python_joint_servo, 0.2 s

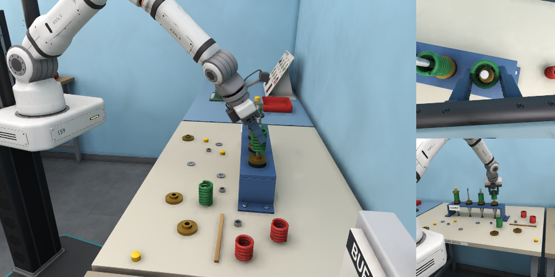R joints -1 48 84 36 24 122, 783 70 190, 45 25 -86, 49 -87 1, 41. Torso joints 591. Base. Camera 928 -724 507, -32 87 -38, 94 35 1
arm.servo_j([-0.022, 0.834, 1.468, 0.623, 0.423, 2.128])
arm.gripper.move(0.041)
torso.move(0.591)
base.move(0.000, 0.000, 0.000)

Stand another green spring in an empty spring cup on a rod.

arm.servo_j([-0.021, 0.847, 1.471, 0.646, 0.409, 2.102])
arm.gripper.move(0.026)
